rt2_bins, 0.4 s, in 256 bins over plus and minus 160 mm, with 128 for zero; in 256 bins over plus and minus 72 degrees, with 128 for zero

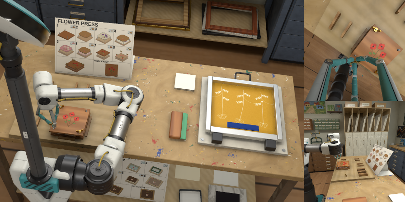R 399 102 111, 0 0 -100, 12 -99 0, 9, tips 0 -8 199, 10 7 199, -10 7 199. Base. Camera -651 -411 1695, 62 3 -78, 12 -99 6

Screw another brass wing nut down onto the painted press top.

0 131 130 113 128 128 128 255 128 128 128 128 128 128 128 128 128 128 128 128
